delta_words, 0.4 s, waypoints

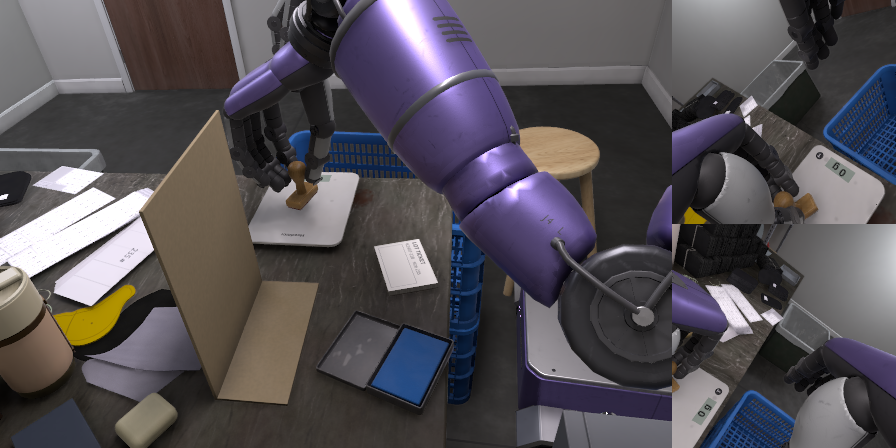R -36 339 952, 0 100 0, -97 0 25, 168, tips 26 -18 216, 37 182 218, 7 183 219, -22 184 213, -49 181 180. L -108 443 751, 2 100 -1, 87 -2 -50, 17, tips 26 -56 218, 37 -98 219, 7 -100 220, -22 -93 213, -48 -96 191. Camera 546, -6 60 80, 100 10 0

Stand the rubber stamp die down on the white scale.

R right 0 tipaway 0 L down 4 tipaway 1 tipleft 1 close 15t499496499i500501500m500503498r500500500l500500500
